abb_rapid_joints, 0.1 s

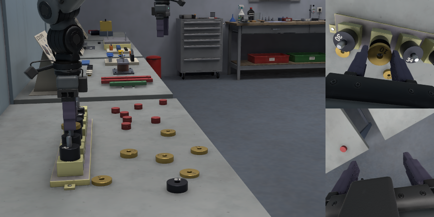R joints -24 117 -13 109 -46 12 117, 348 -535 272, 0 0 -100, 0 -100 0, 94. L joints 67 69 -101 97 -58 -12 -45, 388 434 118, 0 0 -100, 33 -94 0, 47. Torso joints 628. Base. Camera -71 1508 415, 20 -95 -22, -98 -20 -1
T_ROB_R: MoveAbsJ [-24.0,117.3,-12.8,109.5,-45.8,11.7,117.1], vmax, fine, tool0;
T_ROB_R: g_MoveTo 94.0;
T_ROB_L: MoveAbsJ [67.2,68.8,-101.5,96.7,-58.0,-11.7,-45.1], vmax, fine, tool0;
T_ROB_L: g_MoveTo 46.8;
Set_torso [627.6];
Set_base [0.0,0.0,0.0];

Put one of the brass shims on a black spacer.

T_ROB_L: MoveAbsJ [66.0,67.8,-101.7,95.1,-56.5,-11.8,-45.7], vmax, fine, tool0;
T_ROB_L: g_MoveTo 36.8;
Set_base [0.1,0.1,0.0];
